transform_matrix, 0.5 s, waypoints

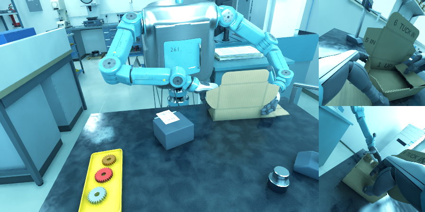R 414 75 53, 4 33 -94, 13 93 34, 25, tips 14 18 124, 15 72 125, 6 44 71. L 439 251 40, -9 -91 -41, -100 10 0, 96, tips 15 23 117, 21 -118 117, 4 -115 121. Base. Camera 1129 -250 477, -87 9 -48, 15 99 -8
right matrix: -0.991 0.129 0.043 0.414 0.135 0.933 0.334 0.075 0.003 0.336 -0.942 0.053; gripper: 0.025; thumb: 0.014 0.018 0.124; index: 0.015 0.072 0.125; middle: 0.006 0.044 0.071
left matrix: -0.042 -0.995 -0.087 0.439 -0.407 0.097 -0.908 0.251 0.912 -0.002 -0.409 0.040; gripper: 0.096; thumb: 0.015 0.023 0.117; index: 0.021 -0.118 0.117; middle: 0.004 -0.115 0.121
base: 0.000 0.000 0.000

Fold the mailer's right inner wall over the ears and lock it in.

right matrix: -0.990 0.144 0.009 0.413 0.144 0.985 0.093 0.072 0.004 0.093 -0.996 0.040; gripper: 0.002; thumb: 0.016 0.029 0.123; index: 0.017 0.064 0.123; middle: 0.006 0.044 0.070
left matrix: -0.041 -0.995 -0.087 0.439 -0.407 0.096 -0.908 0.250 0.913 -0.002 -0.409 0.040; thumb: 0.016 0.019 0.118; index: 0.021 -0.116 0.118; middle: 0.005 -0.112 0.121
